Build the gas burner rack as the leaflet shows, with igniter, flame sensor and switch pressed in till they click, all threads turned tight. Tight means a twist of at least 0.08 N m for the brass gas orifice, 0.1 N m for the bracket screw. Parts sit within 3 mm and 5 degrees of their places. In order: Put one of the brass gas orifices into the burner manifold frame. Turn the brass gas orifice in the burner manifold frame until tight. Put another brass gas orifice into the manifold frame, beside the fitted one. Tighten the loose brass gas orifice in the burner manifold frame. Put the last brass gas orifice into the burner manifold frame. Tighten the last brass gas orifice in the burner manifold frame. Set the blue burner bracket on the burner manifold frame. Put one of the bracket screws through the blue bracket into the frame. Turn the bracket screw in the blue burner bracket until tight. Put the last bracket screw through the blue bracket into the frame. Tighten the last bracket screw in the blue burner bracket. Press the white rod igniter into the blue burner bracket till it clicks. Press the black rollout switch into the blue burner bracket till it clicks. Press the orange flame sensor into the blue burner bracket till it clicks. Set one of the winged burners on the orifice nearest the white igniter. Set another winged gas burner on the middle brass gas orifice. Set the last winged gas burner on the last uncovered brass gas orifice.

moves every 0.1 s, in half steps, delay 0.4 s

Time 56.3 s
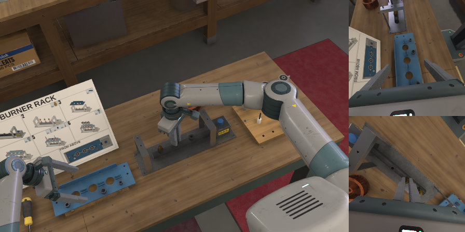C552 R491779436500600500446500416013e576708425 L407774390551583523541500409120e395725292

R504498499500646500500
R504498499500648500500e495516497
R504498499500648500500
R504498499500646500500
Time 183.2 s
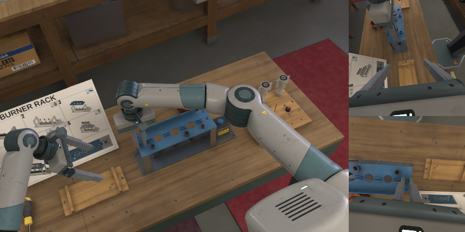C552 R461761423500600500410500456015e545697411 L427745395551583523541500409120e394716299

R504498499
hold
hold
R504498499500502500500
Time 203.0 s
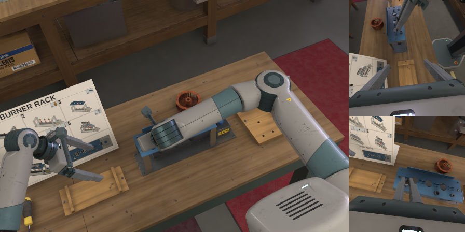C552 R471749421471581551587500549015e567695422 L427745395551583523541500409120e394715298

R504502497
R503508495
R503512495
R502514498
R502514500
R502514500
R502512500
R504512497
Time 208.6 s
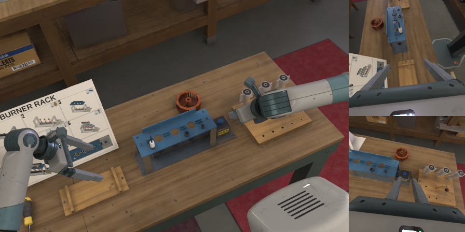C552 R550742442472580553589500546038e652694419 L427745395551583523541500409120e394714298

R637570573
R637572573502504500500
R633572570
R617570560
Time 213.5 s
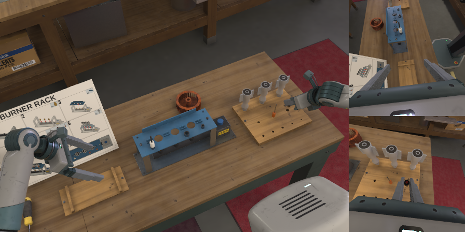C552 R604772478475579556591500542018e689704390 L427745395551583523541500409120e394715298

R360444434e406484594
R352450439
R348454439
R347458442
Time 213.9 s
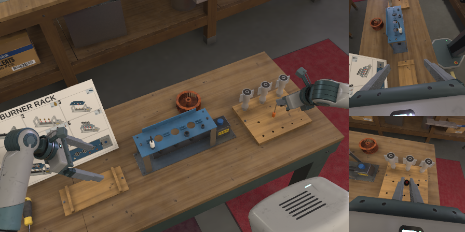C552 R590756464475579556591500541018e687701393 L427745395551583523541500409120e394714299

R347462442e345484594
R345470444e333482584 Le501498506
R343476446e325480573
R341486447e321488561
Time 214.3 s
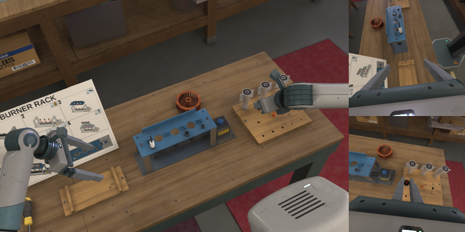C552 R566748455475579556591500542018e670698408 L427745396551583523541500409120e394715299

R342490449e319490547
R342496449e317492534
R348500452
R363508457
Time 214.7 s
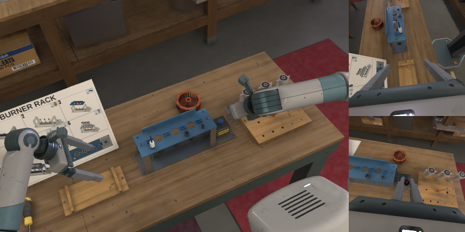C552 R540744446475579556591500541018e644695423 L427745395551583523541500409120e394714298

R387518464
R425530474
R459534484
R487526494
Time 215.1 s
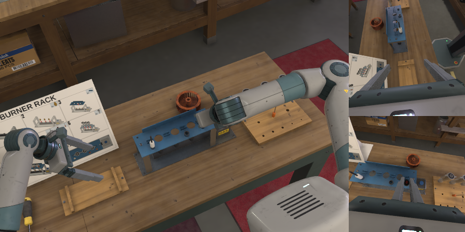C552 R514743438475579556591500541018e614693429 L427745395551583523541500409120e394714298

R498514498500500502500
hold
R502500498
hold
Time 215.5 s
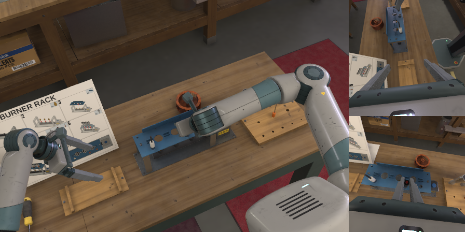C552 R501748434475579556591500541018e597696429 L427745395551583523541500409120e394714298

hold
hold
R504498499
R506498501
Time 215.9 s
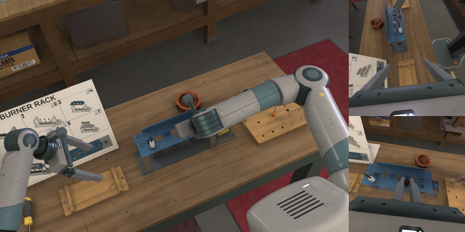C552 R501749434475579556591500541018e596698429 L427745395551583523541500409120e394714298

hold
R506498499
hold
hold
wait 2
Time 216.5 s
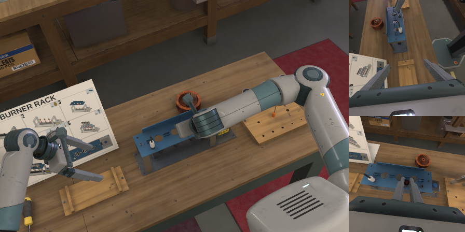C552 R501749434475579556591500541018e597698429 L427745395551583523541500409120e394714298

hold
R504504499
R504510497
R502514498
R502514498
R502514498
R504514499
R504514499
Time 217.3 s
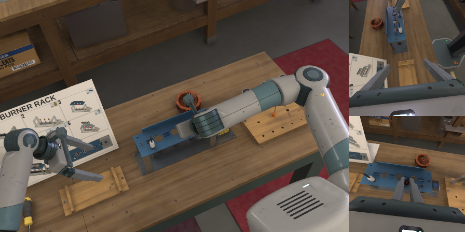C552 R502750434475579556591500541018e597699429 L427745395551583523541500409120e394714298

R504514499
R502514498
R502514498e500506500
R502514500e498504500 Le503506506
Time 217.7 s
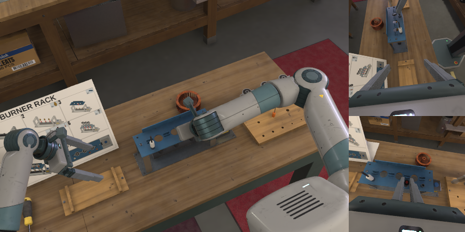C552 R501753434475579556591500541018e597700429 L427745395551583523541500409120e394714298

R504514499
R504520499
R504526499
hold
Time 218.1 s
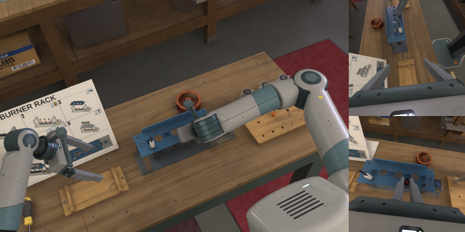C552 R501755434474579556591500541018e597702429 L427745395551583523541500409120e394714298

hold
hold
R504514499
R504506499
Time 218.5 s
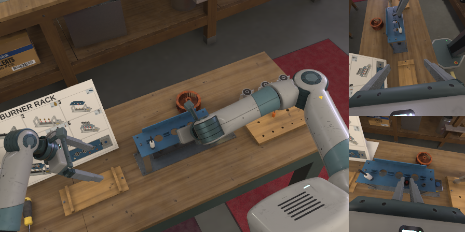C552 R501756434474578557591500541018e597702429 L427745395551583523541500409120e394715299

R504500499
R504494499
hold
hold
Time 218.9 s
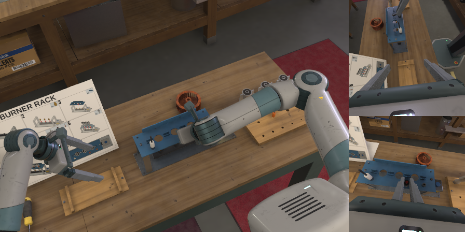C552 R501756434474577558591500541018e597702429 L427745395551583523541500409120e394715299

hold
R504496499
R502498500502500500516
hold
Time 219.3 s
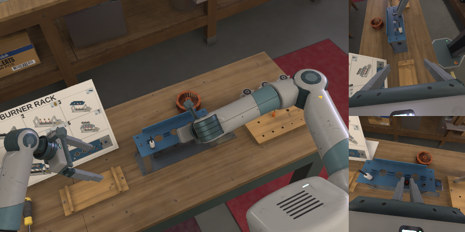C552 R501756434474579556591500541018e597702429 L427745395551583523541500409120e394715299

hold
R502500498500500500500
hold
hold
hold
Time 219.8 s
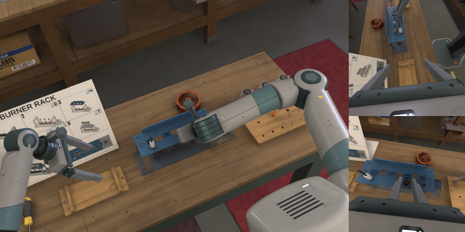C552 R501755434474579556591500541034e597702429 L427745395551583523541500409120e394715298

R510478484
R520458471
R535430454
R555416451e524446500
R590428477e575450502
R621450511500498500500
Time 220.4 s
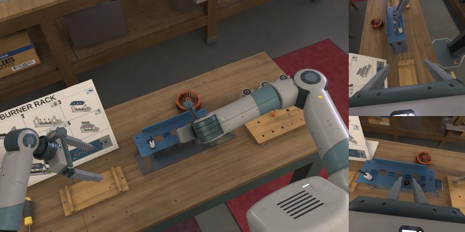C552 R502755434475579556591500541034e597701429 L427745395551583523541500409120e394715298

R646476539
R655490556500498500500
R656500560e691514465
R652508563502498500497e688516449
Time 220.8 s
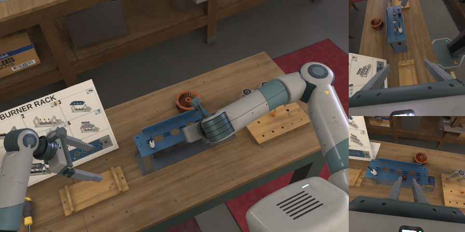C552 R509744427474578556591500542034e601694429 L427745395551583523541500409120e394715299

R650518563e688518435
R648530565502498500500e680524422
R645544568502498502500e666530412
R639556569e649532407
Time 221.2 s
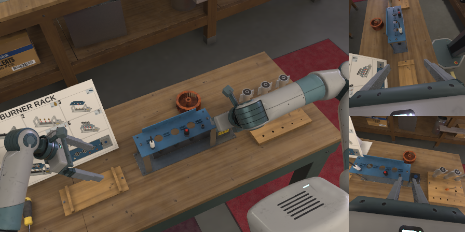C552 R533741435473578556590500543034e630694427 L427745395551583523541500409120e394715299

R633568568502498502500e629530406
R628578566
R622582567502498500500
R618586564502498500500
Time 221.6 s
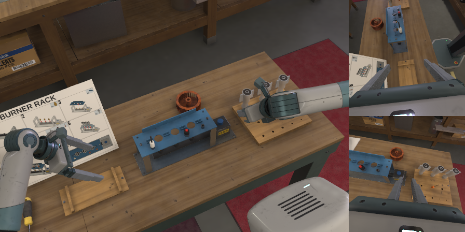C552 R557745446472578556590500544031e660697415 L427745395551583523541500409120e394715298

R600586555
R580580544
R551568528502500500500
R529554514
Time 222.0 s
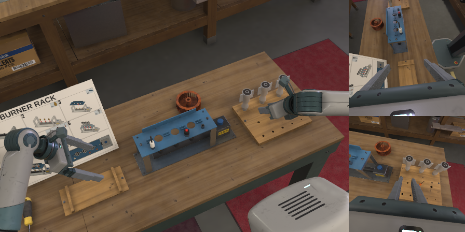C552 R578757457471577556589501545031e680702400 L427745395551583523541500409120e394715299

R513534504
hold
hold
hold
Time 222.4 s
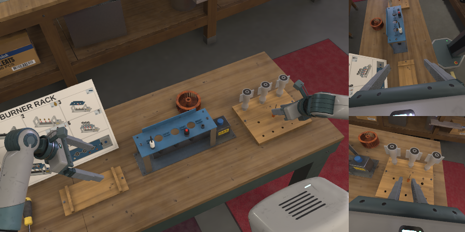C552 R592771466471577557589500546031e688705391 L427745395551583523541500409120e394715299

hold
hold
R498498498
R495498497
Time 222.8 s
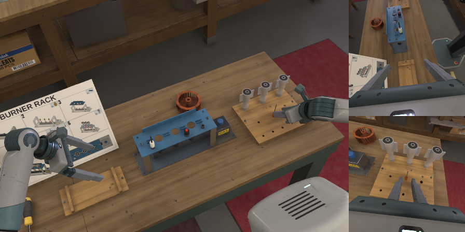C552 R594776466471577557589500546031e688706391 L427745395551583523541500409120e394715299

hold
hold
hold
hold
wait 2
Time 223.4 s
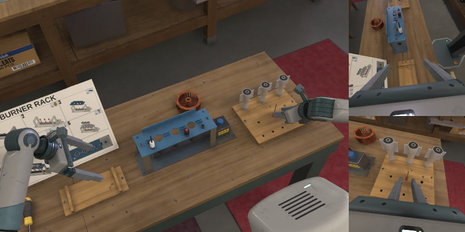C552 R593776466471577557589500546031e688706391 L427745395551583523541500409120e394715299

hold
R495510509500498502500
R491522518
R486534527
R486538529e472510529
R486534525
R491526520
R494514511
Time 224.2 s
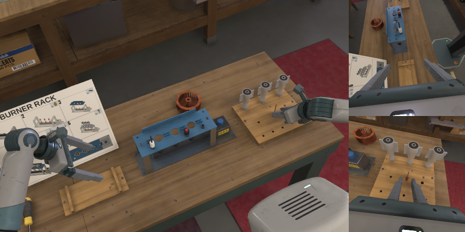C552 R593777467470577557589500546031e687706392 L427745395551583523541500409120e394715299

hold
hold
hold
R500498498500500500469
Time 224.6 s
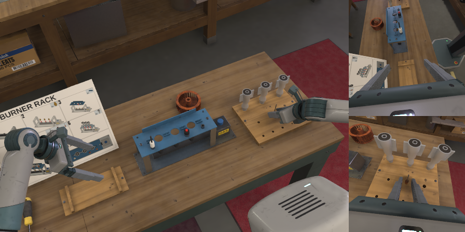C552 R590783472470577557589501546031e683708396 L427745396551583523541500409120e394715299

hold
hold
hold
hold
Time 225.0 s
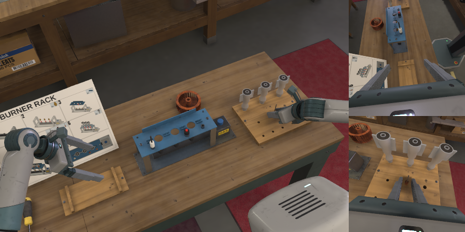C552 R590784473470577557589501546031e683708396 L427745395551583523541500409120e394715299

hold
R500472500
R498444498
R484410490
R464394477
R429392459
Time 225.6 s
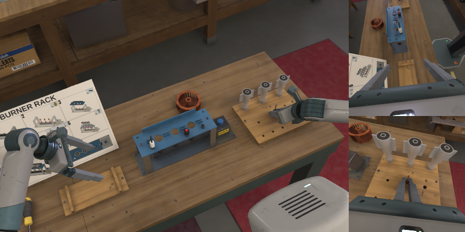C552 R590784473470577557589501546011e683708396 L427745395551583523541500409120e394715299

R398398444e442478556
R378406435
R371408430
R367410428
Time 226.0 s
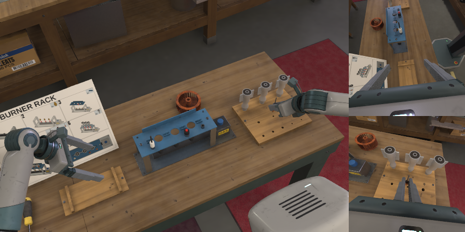C552 R587771471470577557589501546011e683706396 L427745395551583523541500409120e394715299

R365416429e374468585
R357428432e356464584
R352444435
R344464440
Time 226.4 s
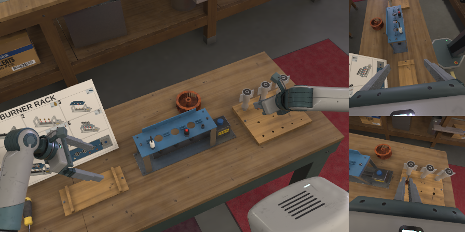C552 R567755461470577557589501546011e673702406 L427745396551583523541500409120e394715299

R341480445e320490562
R355500453e331500546
R376514461e355504530
R417530473
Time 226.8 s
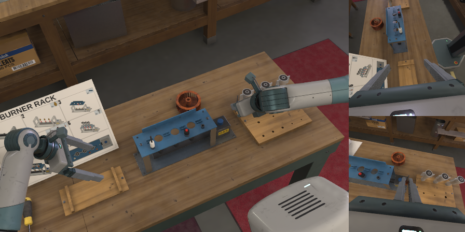C552 R544744450470577557589500546011e652697419 L427745395551583523541500409120e394715299

R455536485
R483528495
hold
hold
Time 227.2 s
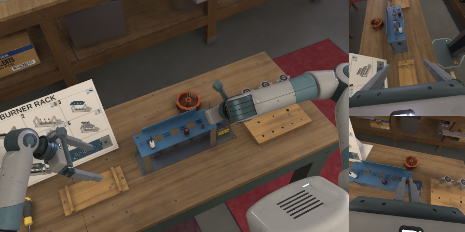C552 R520744443471577557589500546011e624696428 L427745395551583523541500409120e394715299

R502500498
hold
hold
hold
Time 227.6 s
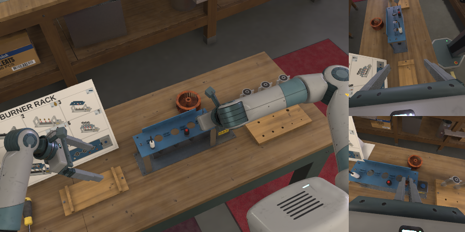C552 R516749442470577557589501546011e617699429 L427745395551583523541500409120e394715299

hold
R506498499
hold
hold
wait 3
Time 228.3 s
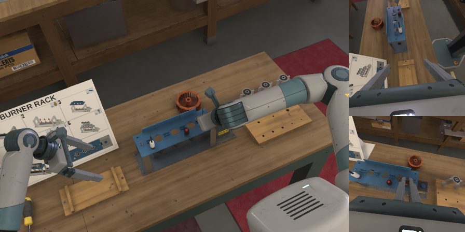C552 R516749442470577557589500546011e617699429 L427745395551583523541500409120e394715299

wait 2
R502504500
R500510500
R500516500
R502516500
R502514500
R504514499
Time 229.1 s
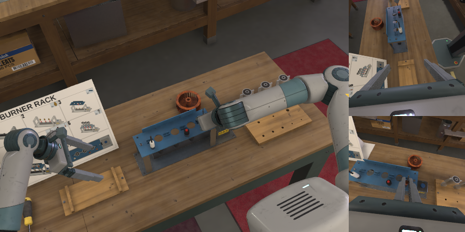C552 R516749442470577557589501546011e618699429 L427745395551583523541500409120e394715299

R502514498
R502514498
R502514498
R502512500
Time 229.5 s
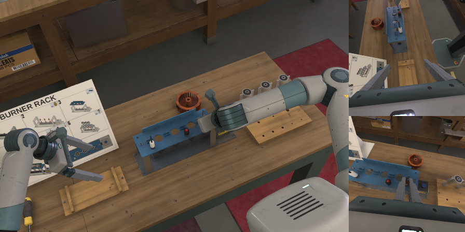C552 R516752442470577557589501546011e618701429 L427745395551583523541500409120e394715299

R504512499
R504516499
R504522499
R504526499
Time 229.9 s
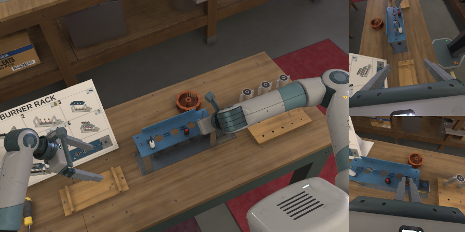C552 R516754442470577557589500546011e617703429 L427745395551583523541500409120e394715299

hold
R502526500
hold
hold
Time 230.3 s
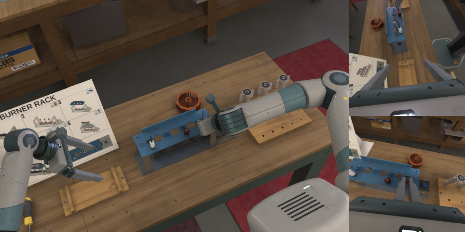C552 R516755442469576558589501546011e618704429 L427745395551583523541500409120e394715299

R502514500495500497500
R504506499
R504500499
R504494499
hold
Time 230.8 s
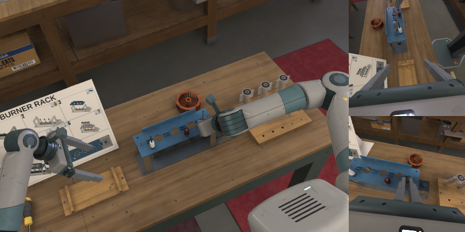C552 R516755442469575558589500546011e618704429 L427745395551583523541500409120e394715299

hold
hold
hold
R502496500
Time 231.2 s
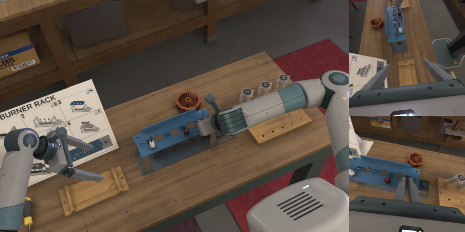C552 R516755442470577557589500546011e617704429 L427745395551583523541500409120e394715299

R502498498502500500516
hold
hold
hold
hold
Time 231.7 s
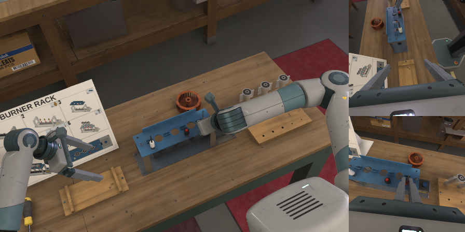C552 R516755442470577557589500546011e617704429 L427745395551583523541500409120e394715298

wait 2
R510478484e506484501
R521458468e510472500
R541430453500498500500e526452498 Le501494504
R563418449498494498500
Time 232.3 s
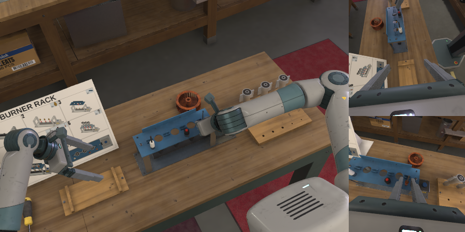C552 R516755442470576557589499546027e617704429 L427745395551583523541500409120e394715299

R595432473495478495500
R625454506492460491500
R644480538490448487500
R647490559490442489529e716498410
